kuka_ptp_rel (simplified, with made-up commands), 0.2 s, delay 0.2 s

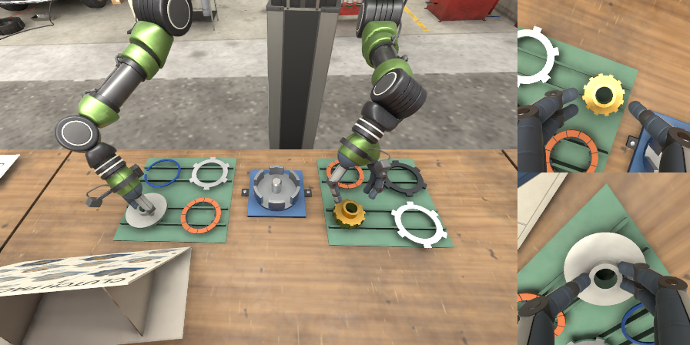R joints 18 32 41 42 -73 83, 630 -329 35, 0 0 -100, -42 -91 0, 33, tips 0 -24 144, 12 25 146, -12 26 146. L joints 2 -6 100 33 -63 97, 529 203 95, 33 15 -93, 42 -91 0, 63, tips 0 41 145, 12 -40 146, -12 -40 146. Torso joints 818. Base. Camera 885 67 588, -60 -16 -78, -21 98 -4

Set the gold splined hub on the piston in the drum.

R: PTP_REL {A1 -0.51, A2 -2.43, A3 6.62, A4 -0.77, A5 -2.78, A6 3.28}
R: GRIP(18.0)
L: GRIP(63.9)
